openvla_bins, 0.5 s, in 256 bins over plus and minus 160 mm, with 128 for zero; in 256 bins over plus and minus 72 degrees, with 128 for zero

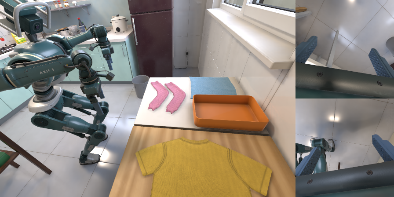R -212 24 601, 12 78 62, 21 59 -78, 110. L -253 -231 907, 12 78 62, -21 -59 78, 110. Base. Camera 1269, -12 -78 -62

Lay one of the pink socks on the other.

128 128 128 128 128 128 255 128 128 128 128 128 128 255 197 111 118
